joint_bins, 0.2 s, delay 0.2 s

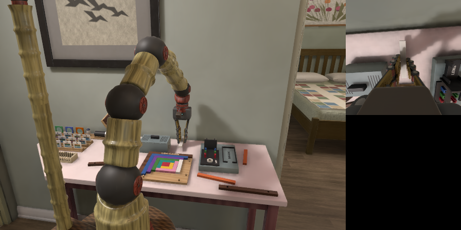R joints -7 19 27 79 0 55 -7, 657 75 46, 0 0 -100, 23 -97 0, 17. Torso joints 22. Base. Camera -419 -391 596, 85 41 -33, 43 -90 -1

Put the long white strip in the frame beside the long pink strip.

128 115 130 141 128 127 146 22 128 128 128 128
